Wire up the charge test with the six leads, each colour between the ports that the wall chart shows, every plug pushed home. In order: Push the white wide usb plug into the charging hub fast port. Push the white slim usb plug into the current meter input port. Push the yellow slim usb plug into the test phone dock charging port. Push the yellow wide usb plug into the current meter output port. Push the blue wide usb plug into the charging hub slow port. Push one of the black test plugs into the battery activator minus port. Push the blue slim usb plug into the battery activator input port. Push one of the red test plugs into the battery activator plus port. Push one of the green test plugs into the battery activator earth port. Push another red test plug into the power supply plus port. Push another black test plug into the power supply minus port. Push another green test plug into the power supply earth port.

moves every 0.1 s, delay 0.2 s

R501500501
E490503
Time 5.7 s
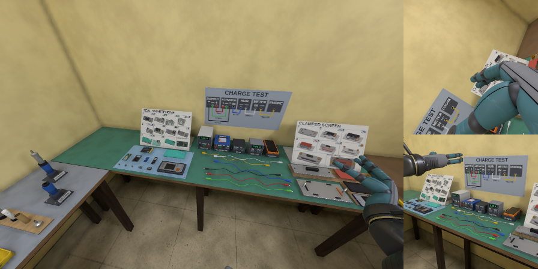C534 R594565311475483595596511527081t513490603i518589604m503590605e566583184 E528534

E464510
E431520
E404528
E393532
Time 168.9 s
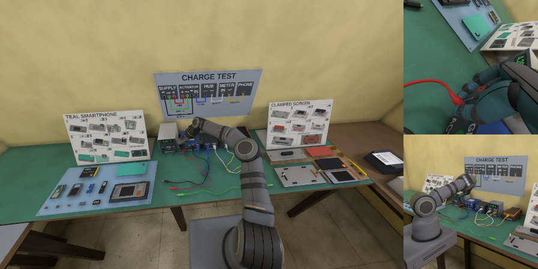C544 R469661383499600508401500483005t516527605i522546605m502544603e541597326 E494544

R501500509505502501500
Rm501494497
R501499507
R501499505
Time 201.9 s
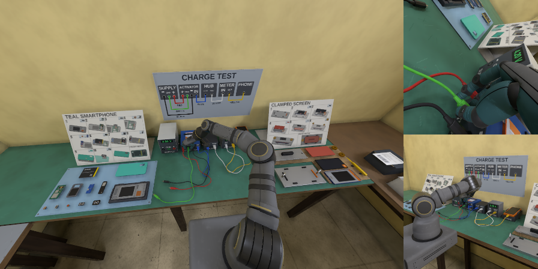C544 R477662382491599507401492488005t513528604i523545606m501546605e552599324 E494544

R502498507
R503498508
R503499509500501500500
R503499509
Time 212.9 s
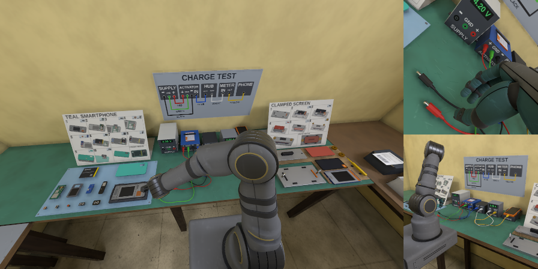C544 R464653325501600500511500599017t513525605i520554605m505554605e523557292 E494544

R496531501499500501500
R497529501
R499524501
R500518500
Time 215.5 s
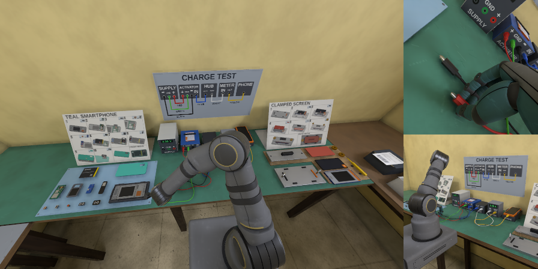C544 R462671325500600499511501599006t513530605i520549605m505548605e516567304 E494544

Rt504526488
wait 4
R501493503
R501485505500501500500
R500476509500505500500
R499472512500510500500
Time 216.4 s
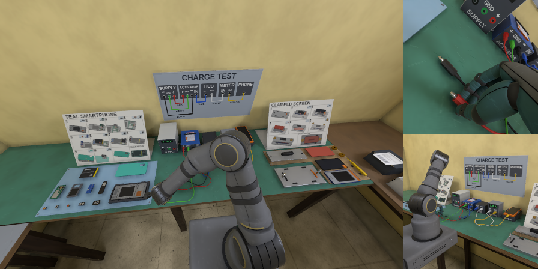C544 R462668326500600499511501599006t513530605i520549605m505548605e517565302 E494544

R499472517500515500500
R499475522500519500500
R498481526500521500500
R498487529500521500500
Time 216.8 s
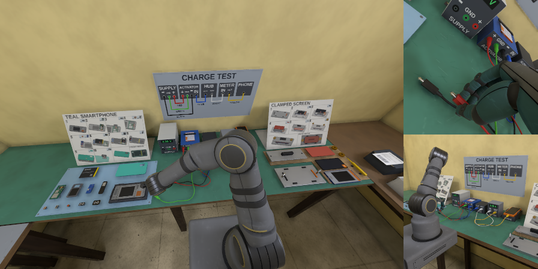C544 R461658332500600500528501596006t513530605i520549605m505548605e518563300 E494544

R498493532500521500500e490517516
R498497533500521500500e489520518
R498500533500521500500e487523517
R498501533501521500500e485524515
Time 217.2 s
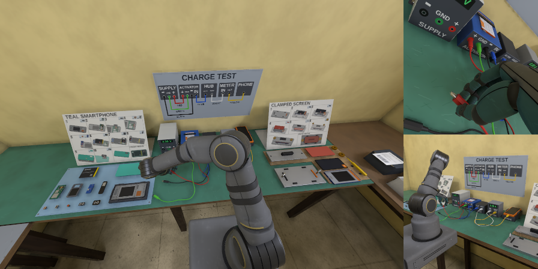C544 R460655343500600499554501584006t513530605i520549605m505548605e515569305 E494544

R498501533501520500500
R498501533500520500500
R498501531500519500500
R498502527500517500500
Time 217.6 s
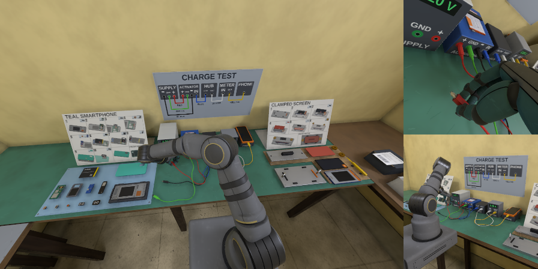C544 R459655356500600499574501567006t513530605i520549605m505548605e509578311 E494544

R499501517501511500500
hold
hold
R501499500
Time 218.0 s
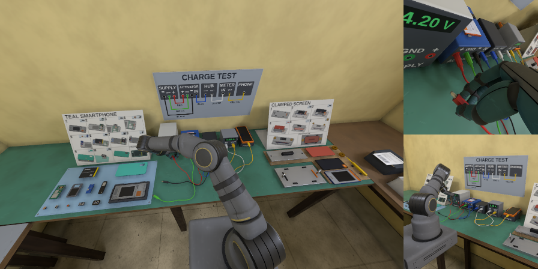C544 R458656363500600499584500554006t513530605i520549605m505548605e505585313 E494544

hold
hold
R502499500 B500501500
R504499500 B500502500
R506500499 B501504500
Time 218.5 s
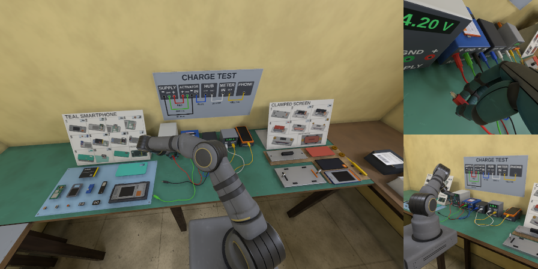C544 R458656363500600500584500554006t513530605i520549605m505548605e505585313 E494544

R508500499 B502506500
R509500499 B502508500
R510499499 B502509500
R512499498 B502511500
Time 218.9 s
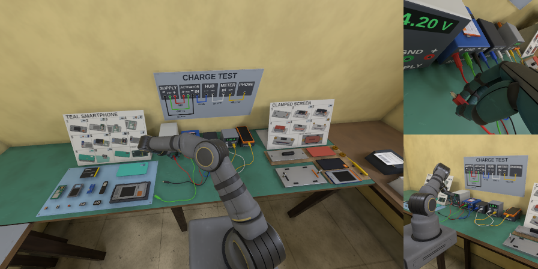C544 R460656362500600500584500554006t513530605i520549605m505548605e506583313 E494544

R515499499 B503512500
R516499499 B503513500
R517500499 B503514500
R517499498 B503515500
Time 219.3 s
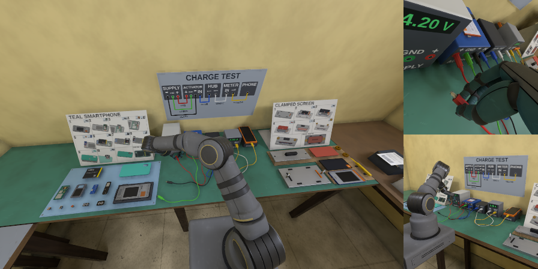C544 R465656362500600500584500554006t513530605i520549605m505548605e510579313 E494544

R518499498e514491500 B503515500
R519499498 B504516500
R520500498 B504516500
R519500498 B504516500
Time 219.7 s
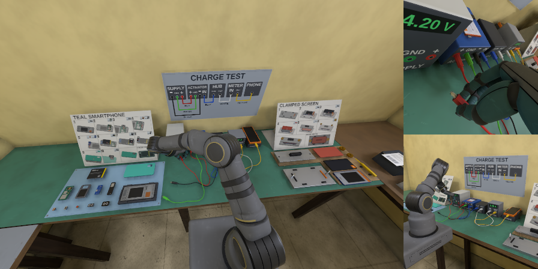C544 R471656361500600500584500554006t513530605i520549605m505548605e514576312 E494544

R519499498 B503516500
R519499498 B503516500
R519499498 B503515500
R518499498 B504515500
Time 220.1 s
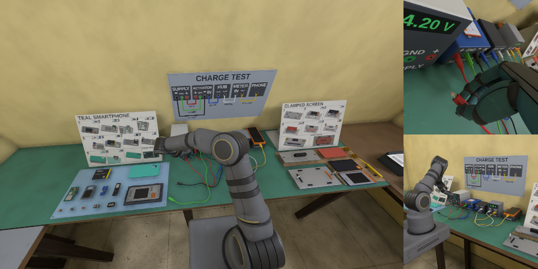C544 R478656360500600500584500554006t513530605i520549605m505548605e519572310 E494544

R517499498 B503514500
R515500498 B503513500
R514500498 B503511500
R513500499 B502510500
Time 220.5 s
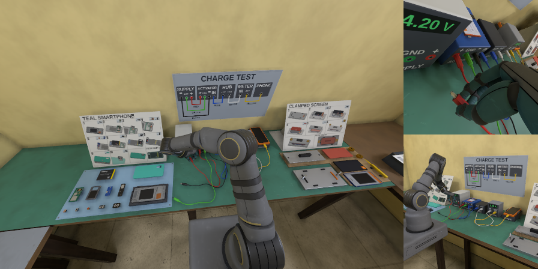C544 R485656359500600500584500554006t513530605i520549605m505548605e523569308 E494544

R511499500 B502509500
R509499499 B502507500
R508500500 B501505500
B500504499
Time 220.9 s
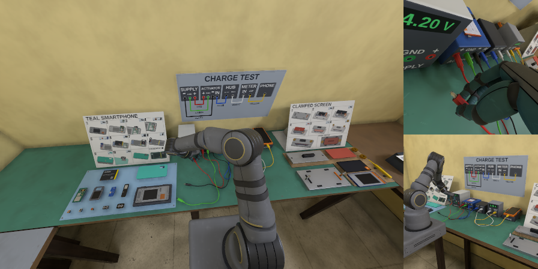C544 R489656359500600500584500554006t513530605i520549605m505548605e525567307 E494544

R504499499e504500501
hold
hold
hold
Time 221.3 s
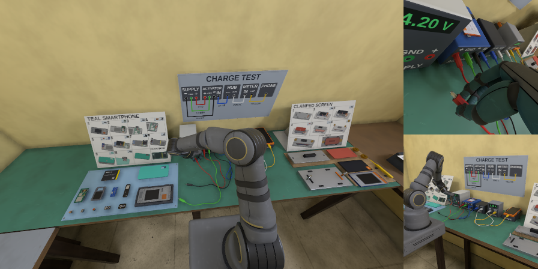C544 R490656359500600500584500554006t513530605i520549605m505548605e527567307 E494544

hold
R499503506500507500500
R498506513500513500500
R497508517500517500500
